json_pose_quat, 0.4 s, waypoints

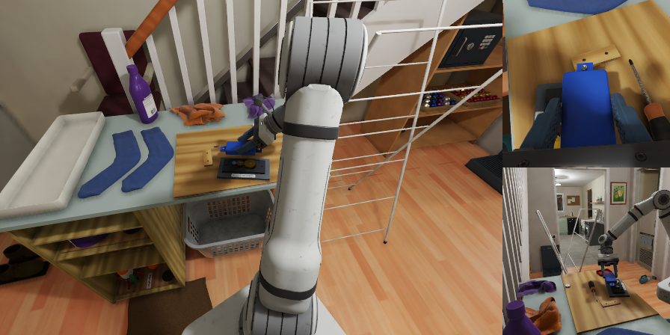R 511 -181 90, 43 63 -64, 82 -57 -1, 52. Camera -8 106 567, 60 -38 -70, -53 -85 0
{"arm": {"position": [0.511, -0.181, 0.090], "rotation": [0.200, -0.804, -0.417, -0.373], "gripper": 0.052}}

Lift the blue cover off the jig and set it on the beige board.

{"arm": {"position": [0.637, -0.211, 0.072], "rotation": [0.195, -0.805, -0.420, -0.370], "gripper": 0.049}}
